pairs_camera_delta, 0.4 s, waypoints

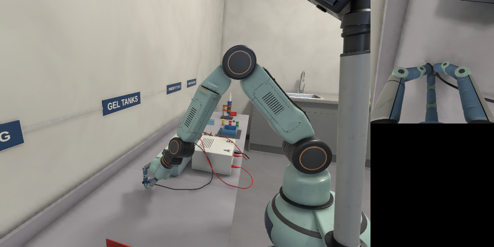R -161 249 877, -59 64 50, 67 73 -15, 8, tips 0 -11 143, 12 4 143, -12 4 143. Base. Camera 542, 3 -96 -29

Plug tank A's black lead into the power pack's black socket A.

position x=+5 y=-26 z=-7 rotation rx=-4.2 ry=-0.7 rz=-0.6 grip=-8 thumb thumb_x=+0 thumb_y=+0 thumb_z=+0 index index_x=-12 index_y=-2 index_z=-5 middle middle_x=+12 middle_y=-3 middle_z=-6 | base forward=+0 left=+0 turn_left=+0.0
